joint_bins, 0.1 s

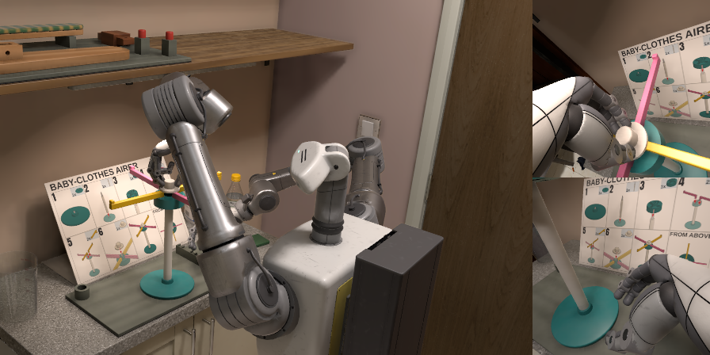R joints 76 86 -87 119 -93 18 -119, 533 -165 100, -7 66 -75, 100 10 0, 46, tips 14 20 134, 26 81 135, 7 82 135, -11 44 71. L joints 145 29 -115 81 -65 81 -80, 561 -56 328, 0 0 -100, -81 -58 0, 23, tips 15 -30 135, 26 -70 136, 6 -69 136, -11 -43 71. Torso joints 637. Base. Camera -482 1005 922, 53 -77 -36, -80 -59 8

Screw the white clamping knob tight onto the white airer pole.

128 128 128 128 128 128 128 113 128 128 128 128 128 128 128 128 128 128 128 128 128 128 128 128 128 128 128 11 130 117 123 128 133 126 128 133 126 128 129 126 128 128 128 128
